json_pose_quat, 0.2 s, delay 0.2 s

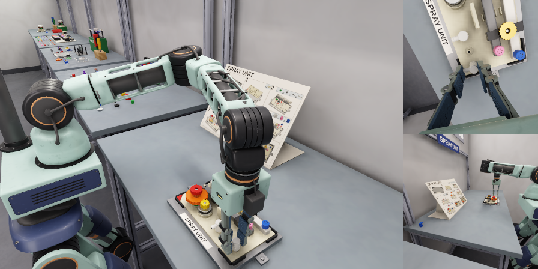R 284 -424 56, 1 4 -100, 100 -5 0, 29. Base. Camera 15 -713 525, 48 74 -47, 84 -55 -1
{"arm": {"position": [0.284, -0.424, 0.056], "rotation": [0.014, -0.724, -0.690, -0.017], "gripper": 0.029}, "base": [0.000, 0.000, 0.000]}

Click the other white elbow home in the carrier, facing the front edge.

{"arm": {"position": [0.284, -0.425, 0.043], "rotation": [0.015, -0.724, -0.690, -0.016], "gripper": 0.000}}
